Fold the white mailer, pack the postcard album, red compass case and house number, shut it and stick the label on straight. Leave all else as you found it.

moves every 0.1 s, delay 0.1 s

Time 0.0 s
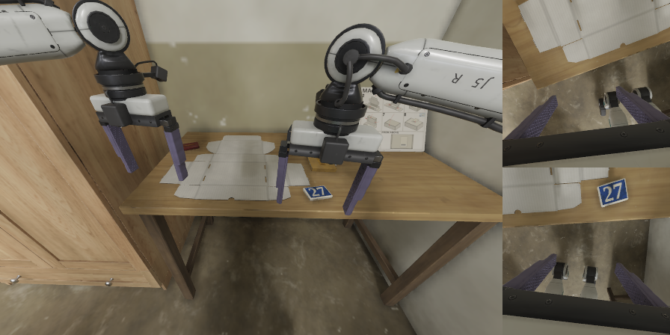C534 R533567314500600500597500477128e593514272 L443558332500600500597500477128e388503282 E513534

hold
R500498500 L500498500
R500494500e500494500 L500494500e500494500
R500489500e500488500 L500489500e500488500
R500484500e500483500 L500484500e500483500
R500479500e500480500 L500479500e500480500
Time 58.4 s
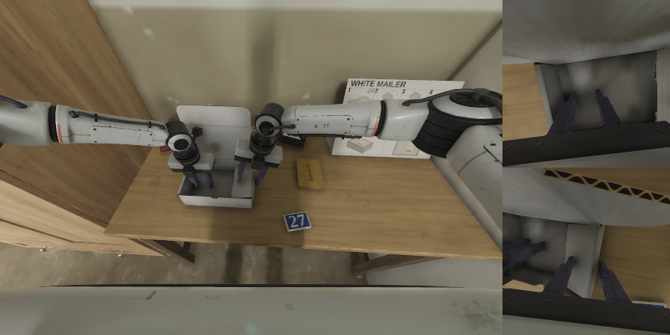C552 R497625331479598501598521494053e577540303 L455638336503600507600498494040e400532295 E500553

R500503502
hold
hold
hold
R502510503499499493491
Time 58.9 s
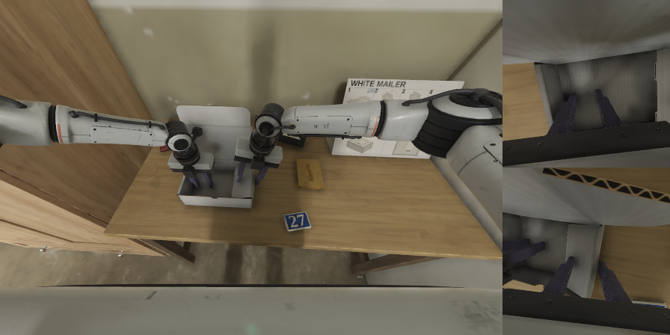C552 R497625331479598502598521494053e577540303 L455638336503600507600498494040e400532295 E500553

R503519503499499486483
R503523503499500485500
R504524502499500488479
R504521502500500493500
R502518501500500498490
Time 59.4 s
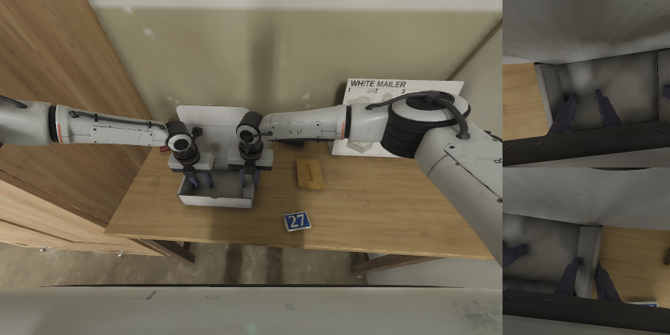C552 R498634332499600500600501495032e565542304 L455638336503600507600498494040e400532295 E500553

R503511502
R503507502500500500490
R505505501499500499490
R505502501499500499490
R505500501499500499492
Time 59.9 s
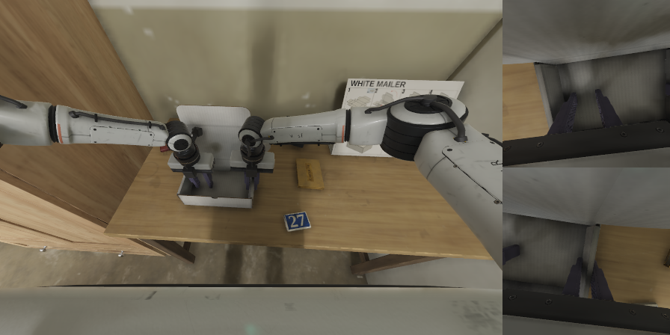C552 R500636331499600500600501495013e566543304 L455638336503600507600498494040e400532295 E500553

R502497502500500499496
R502497502
R501498502
R501503502
R501508502
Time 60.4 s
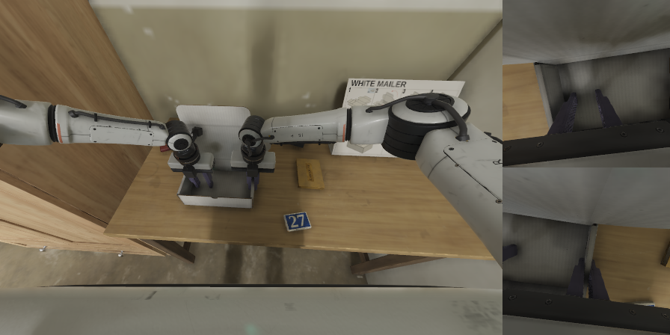C552 R501635331500600500600500495009e566542304 L455638335503600507600498494040e400532295 E500553

R501512502
R501516502
R501517502 L499519498499501497500
hold
hold
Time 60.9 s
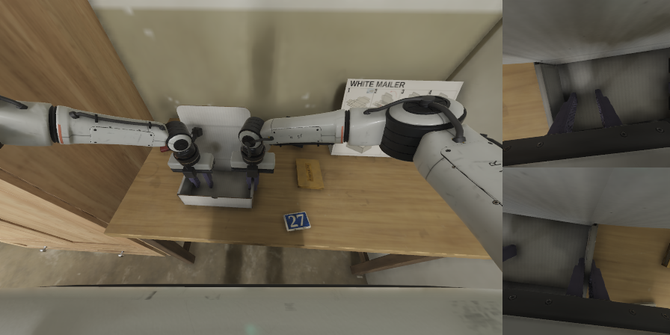C552 R501636332500600501600500495009e565543305 L455639336503600507600497494040e400533296 E500553

hold
R499503503
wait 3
R499502502
hold
hold
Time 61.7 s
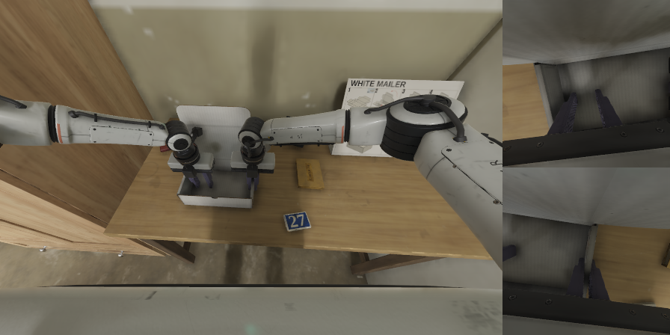C552 R501636331501600501600500495009e565543304 L455638336503600507600498494040e400532295 E500553

hold
hold
hold
hold
hold
R499502502500500500523
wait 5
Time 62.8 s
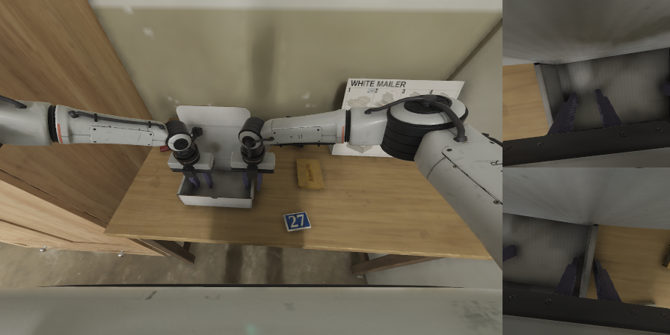C552 R501636332500600501600500495032e566543304 L455638336503600507600497494040e400532295 E500553

R500500501
R500490501499500500500
R501478502
R501468502
R498463502
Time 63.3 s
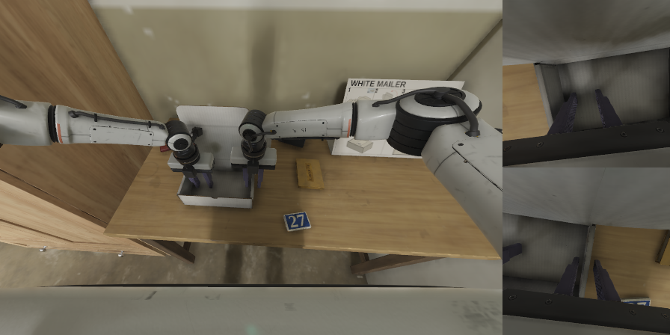C552 R501629331500600501600500495032e567540304 L455638336503600507600497494040e400532295 E500553

R489471502
R480485503 L499517498
R484502502 L500502499
R493515502 L501483500500500497500
R499514501 L503464502
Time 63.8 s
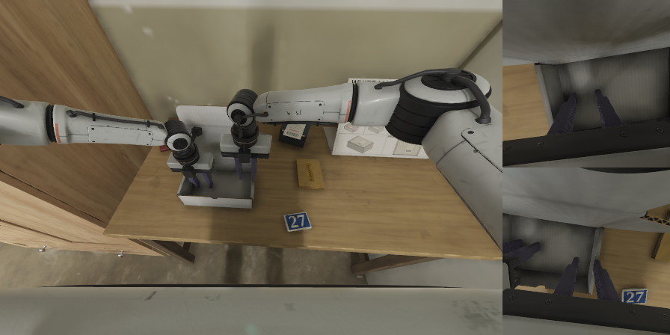C553 R496620331500600500600500495032e564534304 L455637334504600506600497494040e400532294 E500553

R501508500 L504454503e492476493
R501493500 L503455504e495476494
R501477500 L503458504e497480495
R500476501 L502472502e499487497
L501490499
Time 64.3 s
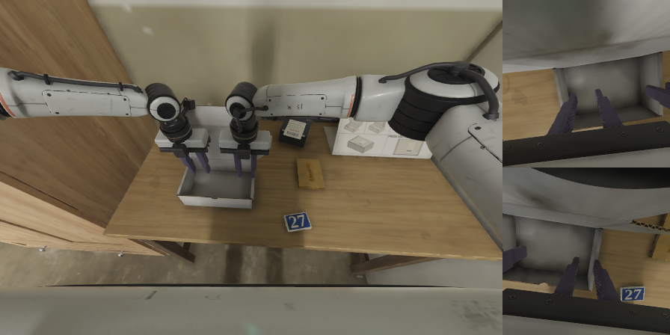C553 R496614331500600501600500495032e564532304 L457614336506600507600495494040e396521290 E500553

R500500500 L500500500499499500500
hold
L500501500500500500500
hold
hold
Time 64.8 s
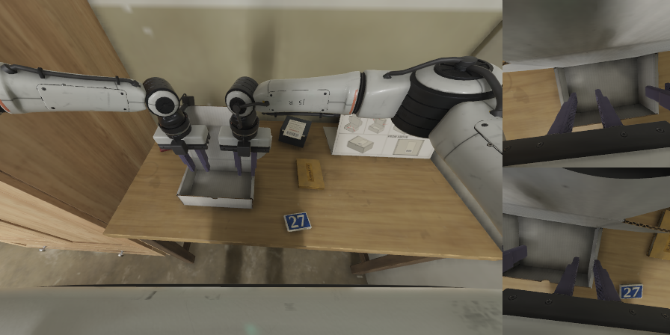C553 R496613331500600500600500495032e564531304 L457613336505600507600495494040e396520290 E500553

R500501500
R500501499 L500500498
hold
hold
hold
R523499498502501500540 L491498502500508500515
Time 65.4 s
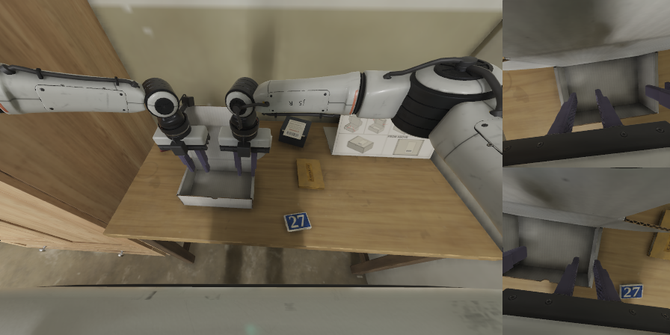C553 R496613331500600500600500495032e564531304 L457613335505600507600495494040e396520290 E500553

R547498496505501500540 L482496503500516501500
R556497495507501500540 L480495503500519501500
R555497495506501499540 L480496503500519501500
R554498497506501499540 L479497503500518502500
R555499499506501499540e548493477 L479496503500518502500
